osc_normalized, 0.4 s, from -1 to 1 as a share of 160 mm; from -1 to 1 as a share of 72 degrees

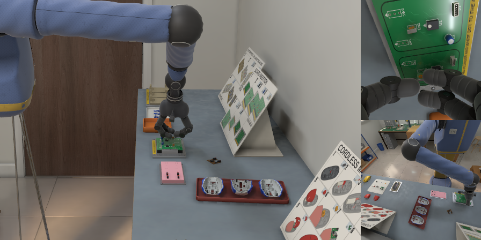R 689 149 825, 5 37 -93, -95 31 8, 0, tips 0 -13 159, 15 11 162, -15 7 159. Base. Camera 327 -2058 1554, 17 94 -29, 99 -17 2

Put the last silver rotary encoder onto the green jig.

[0.000, 0.007, -0.021, 0.000, 0.000, 0.000, 1.00, 0.000, 0.000, 0.000, 0.000, 0.000, 0.000, 0.000, 0.000, 0.000, 0.000, 0.000, 0.000]
